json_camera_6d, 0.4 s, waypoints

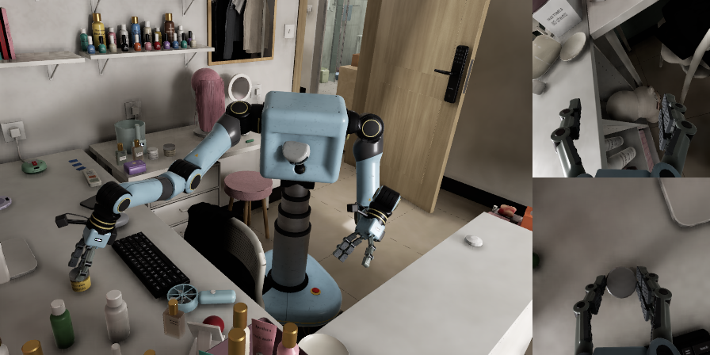R -499 249 1066, -48 86 18, -45 -41 79, 47. L 247 248 1175, -54 80 -27, -42 2 91, 104. Camera 762, 5 -90 -43
{"right": {"position": [-0.499, 0.249, 1.066], "rotation": [-0.756, -0.300, -0.581, -0.445, -0.415, 0.794], "gripper": 0.047}, "left": {"position": [0.247, 0.248, 1.175], "rotation": [-0.728, -0.604, -0.324, -0.420, 0.019, 0.907], "gripper": 0.104}}

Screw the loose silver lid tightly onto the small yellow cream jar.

{"right": {"position": [-0.495, 0.245, 1.066], "rotation": [-0.765, -0.289, -0.575, -0.442, -0.415, 0.795], "gripper": 0.037}, "left": {"position": [0.239, 0.250, 1.170], "rotation": [-0.707, -0.630, -0.320, -0.403, -0.012, 0.915], "gripper": 0.104}}
